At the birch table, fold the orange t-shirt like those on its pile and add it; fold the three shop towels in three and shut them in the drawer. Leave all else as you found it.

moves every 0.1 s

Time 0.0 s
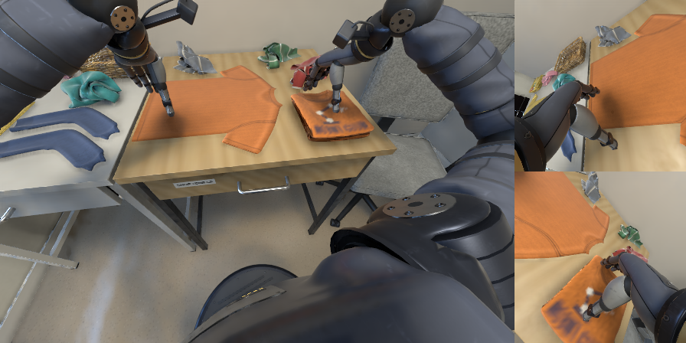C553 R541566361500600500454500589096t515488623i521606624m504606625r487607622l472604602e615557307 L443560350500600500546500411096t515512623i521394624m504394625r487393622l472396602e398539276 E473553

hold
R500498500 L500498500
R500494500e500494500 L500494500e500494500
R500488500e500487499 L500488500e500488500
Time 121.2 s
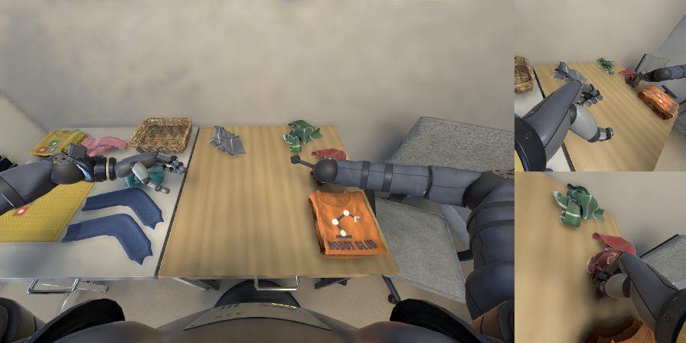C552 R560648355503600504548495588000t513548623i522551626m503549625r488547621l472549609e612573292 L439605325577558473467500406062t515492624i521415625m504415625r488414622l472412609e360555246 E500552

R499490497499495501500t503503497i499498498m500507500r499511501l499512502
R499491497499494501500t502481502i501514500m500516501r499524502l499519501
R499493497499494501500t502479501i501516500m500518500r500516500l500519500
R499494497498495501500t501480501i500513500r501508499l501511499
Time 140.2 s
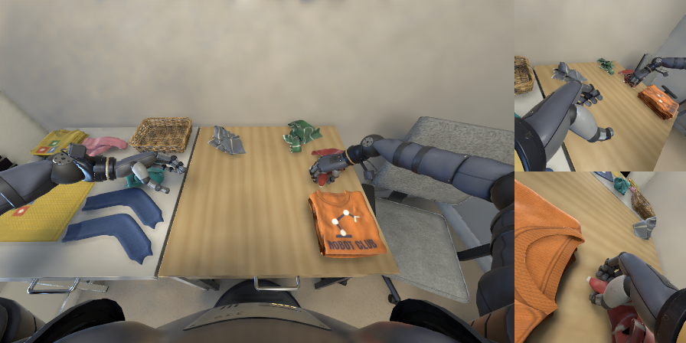C552 R565649354501600500401501517033t515521625i521570625m504568625r487569622l472572609e617567288 L439604325577558473467500406062t515492624i521415625m504415625r488414622l472412609e360555247 E500552

R499503499t500507499i500495500m500495500r500495500
Rt500507499i500495500m500495500r500495500l500495500
Rt500505500i500495500m500495500r500495500l500495500
Ri500495500m500495500r500495500l500494500
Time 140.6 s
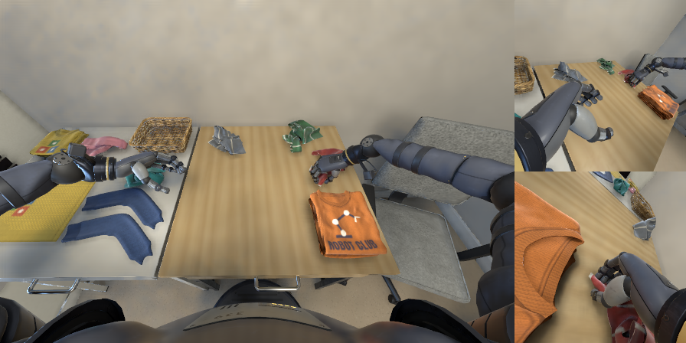C552 R564648354500600500401500517020t515529624i521565626m504562625r487563622l472566610e618567288 L439604325577558473467500406062t515492624i521415625m504415625r488414622l472412609e361555247 E500552

R502504499t500504500i500494500m500495500r500495500l500494500
Rt500504500i500494500m500495500r500495500l500494500
Rt500505500i500493500m500495500r500495500l500494500
Rt500505500i500492499m500495500r500495500l500494500
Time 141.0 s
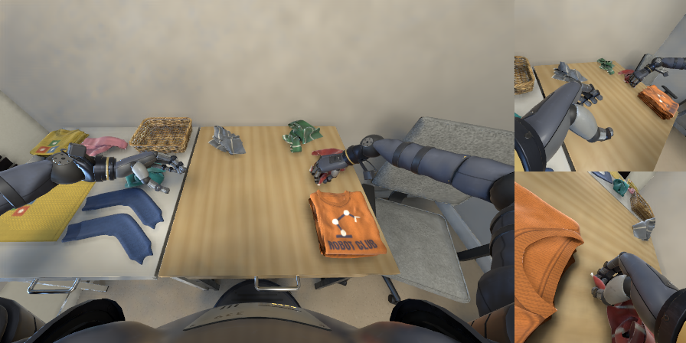C552 R564648354499600500401499517011t516533625i521562627m504556626r487557622l472558610e618567288 L439604325577558473467500406062t515492624i521415625m504415625r488414622l472412609e361555247 E500552

Rt499505500i500491499m500494500r500495500l501494500
Rt499505500i500491499m500494500r500495500l501494500
R502505499t499506499i500492499m500494499r500494500l500494500
Rt500507499i500491498m500494499r500494500
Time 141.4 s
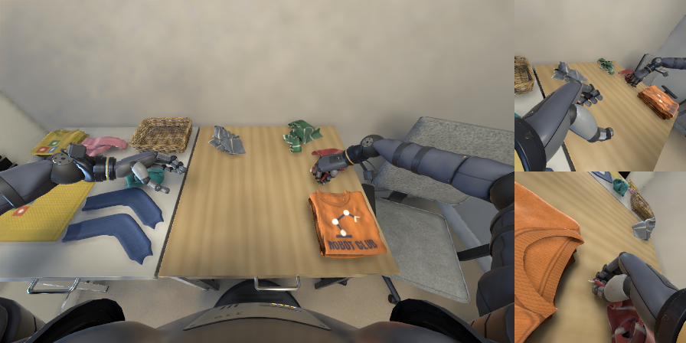C552 R564648354500600500401500517001t515536625i521553626m504551626r487550622l472551610e618567288 L439604325577558473467500406062t515492624i521415625m504415625r488414622l472412609e361555247 E500552

R502505499t500507499i500493498
Rt501512497i499494498m501496498
Rt503527489i498486494m501492495
Rt505539480i497479490m501488493
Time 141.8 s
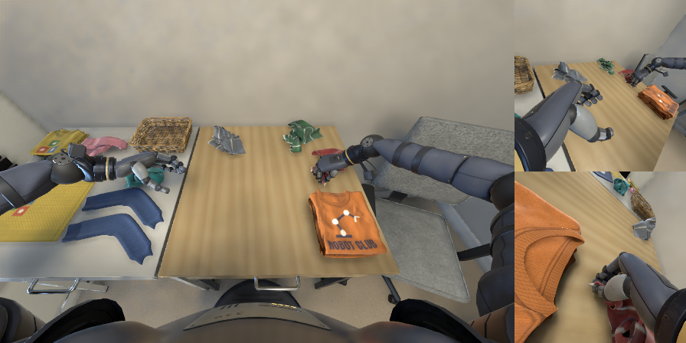C552 R564648354500600500401500517000t515538625i521551626m504551626r487547622l472549610e617567288 L439604325577558473467500406062t515492624i521415625m504415625r488414622l472412609e361555247 E500552

R502504499t505540478i498478489m501487493
R501504500
Rt506538479
hold
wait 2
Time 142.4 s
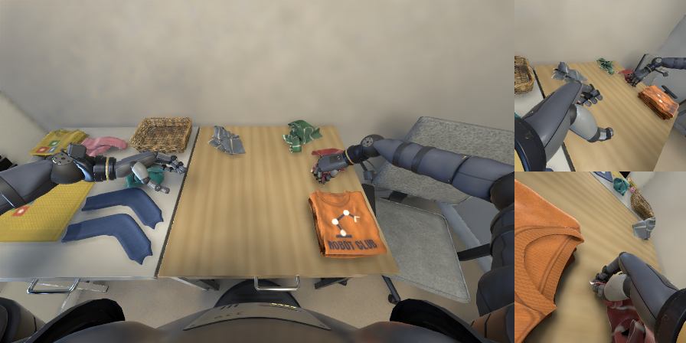C552 R565648354500600501401500517000t515539625i521551626m506551626r487547622l472549610e617567288 L439604325577558473467500406062t515492624i521415625m504415625r488414622l472412609e360555247 E500552

hold
hold
R500504498
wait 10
R500494500
R500486501
R500475503500501500500
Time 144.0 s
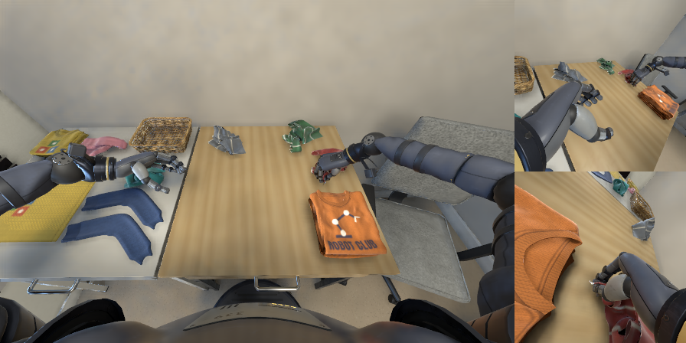C552 R565646354500600500401500517000t515539625i521551626m507551626r487547622l472549610e618566287 L439604325577558473467500406062t515492624i521415625m504415625r488414622l472412609e360555246 E500552

R499467503
R499463504499501500500
R499463505499501500500e502481501
R498463506499502501500
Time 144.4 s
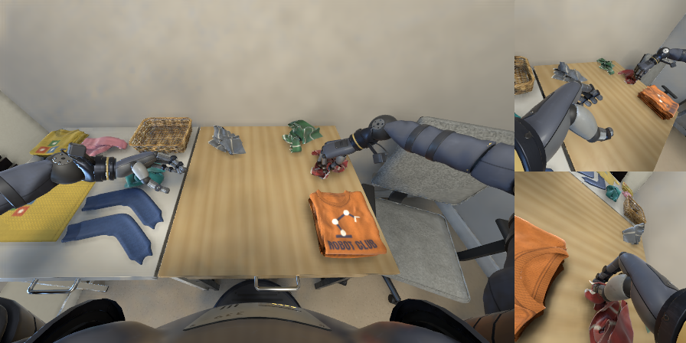C552 R564630356500600500402500518000t515539625i521551626m507551626r487547622l472549610e620559287 L439604325577558473467500406062t515492624i521415625m504415625r488414622l472412609e360555247 E500552

R498463506500502501500
R496464505500503501500
R494464506500504502500
R492464506500503502500
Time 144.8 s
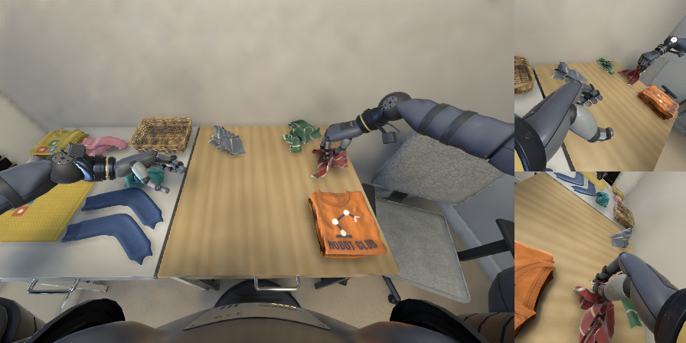C552 R562614359498600500403498523000t515539625i521551626m507551626r487547622l472549610e620553286 L439604325577558473467500406062t515492624i521415625m504415625r488414622l472412609e360555247 E500552

R491465507500503502500e498487502
R489466507501503502500e497484503
R488466506501503502500
R487465505500504502500
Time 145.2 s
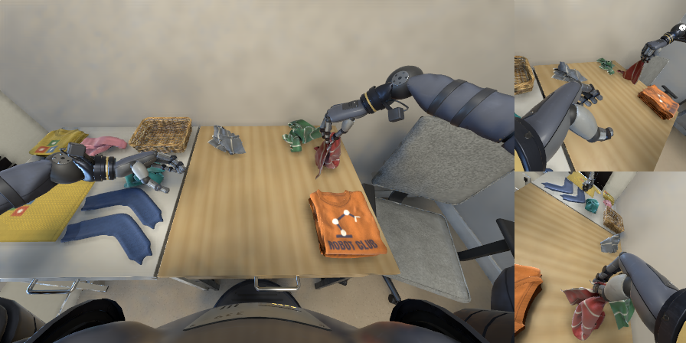C552 R558598361495600501404495527000t515539625i521551626m507551626r487547622l472549610e619547287 L439604325577558473467500406062t515492624i521415625m504415625r488414622l472412609e360555246 E500552

R487465504500504502500
R486466503501503502500
R485466502501504503500
R485467499501505503500e499486499
